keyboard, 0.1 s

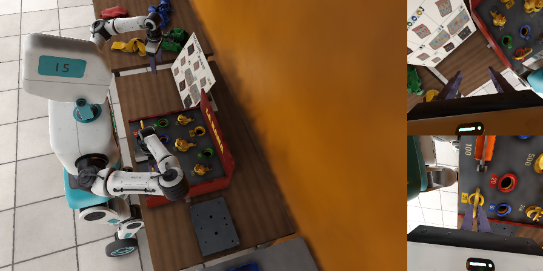R -151 1233 605, 4 98 -17, 96 1 29, 11. L -173 1071 1138, 0 100 0, -22 0 -98, 80. Base. Camera 1400, 5 83 56, 100 -6 0

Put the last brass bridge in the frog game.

R> x11
